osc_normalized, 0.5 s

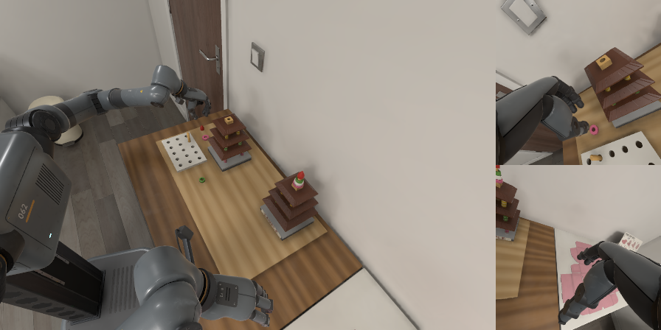R 560 -340 1095, 0 -1 -100, 96 -30 0, 96, tips 17 -13 122, 29 106 123, 6 107 125, -18 107 121. L 565 381 1008, 3 0 -100, -91 -40 -2, 27, tips 17 -25 123, 25 -69 125, 6 -68 125, -13 -40 67. Base. Camera 530 -440 1664, 19 61 -77, 97 -24 5

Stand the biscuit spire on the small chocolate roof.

[0.000, 0.000, 0.000, 0.000, 0.000, 0.000, -1.00, 0.000, 0.000, 0.000, 0.000, 0.000, 0.000, 0.000, 0.000, 0.000, 0.000, 0.000, 0.000, -0.326, 0.211, -0.456, 0.006, 0.003, 0.120, 0.43, 0.000, 0.000, 0.000, 0.000, 0.000, 0.000, 0.000, 0.000, 0.000, 0.000, 0.000, 0.000, 0.000, 0.000, 0.000]
